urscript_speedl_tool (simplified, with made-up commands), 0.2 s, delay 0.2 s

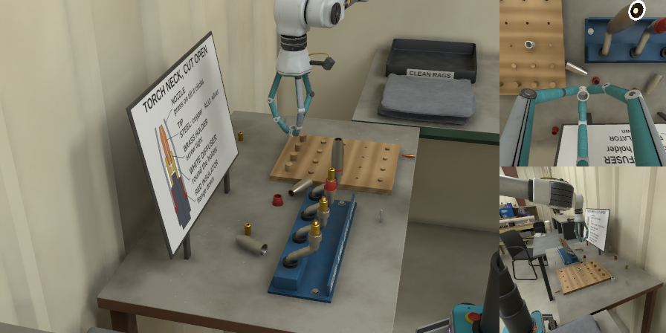R 88 685 1435, 0 100 -2, -72 -1 -69, 15, tips 0 -14 199, 12 7 199, -12 7 199. Base. Camera 869, -1 48 88, 100 2 0

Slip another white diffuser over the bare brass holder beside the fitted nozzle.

speedl(in_tool([0.217, 0.085, -0.015, -0.02, 0.05, 0.00]), a=5)
rq_move(254)
set_thumb([0.000, 0.000, 0.000])
set_index([0.000, 0.000, 0.000])
set_middle([0.000, 0.000, 0.000])
set_base([0.000, 0.000, 0.00])
